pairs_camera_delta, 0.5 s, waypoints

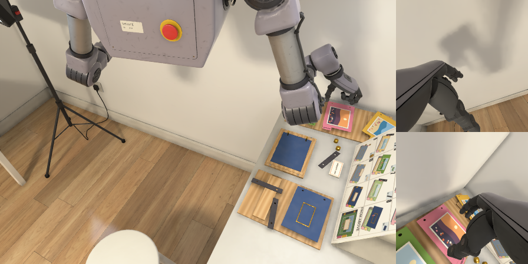R 549 -126 1149, 6 68 73, 99 7 -14, 74, tips 15 2 124, 25 91 125, 5 91 125, -11 40 67, -27 38 60. L -290 -392 1390, 5 68 73, -28 71 -65, 96, tips 15 12 123, 26 -105 124, 5 -106 125, -16 -106 122, -40 -102 103. Base. Camera 1619, -5 -69 -73

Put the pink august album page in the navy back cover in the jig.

R: position x=+21 y=+16 z=+10 rotation rx=+0.5 ry=+11.3 rz=+11.8 grip=+1 thumb thumb_x=+0 thumb_y=+0 thumb_z=+0 index index_x=+0 index_y=+0 index_z=+0 middle middle_x=+0 middle_y=+0 middle_z=+0 ring ring_x=+0 ring_y=+0 ring_z=+0 little little_x=+0 little_y=+0 little_z=+0 | L: position x=+0 y=+0 z=+0 rotation rx=-0.1 ry=+0.1 rz=+0.0 | base forward=+0 left=+0 turn_left=+0.0
